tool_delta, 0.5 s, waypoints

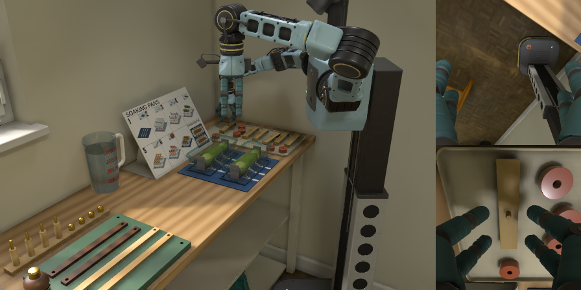R 39 756 2028, 0 100 0, 87 0 -49, 38, tips 18 -27 131, 19 27 131, -19 27 131, -19 -27 131. L 32 358 1068, 0 100 0, 5 0 100, 112, tips 19 66 131, 19 -66 131, -19 -66 131, -19 66 131. Base. Camera 824, -1 41 91, 100 2 0

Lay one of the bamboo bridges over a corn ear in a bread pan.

R500500542500500500500t500500501i500500500m500500501r500501500 L500500500 B500500500
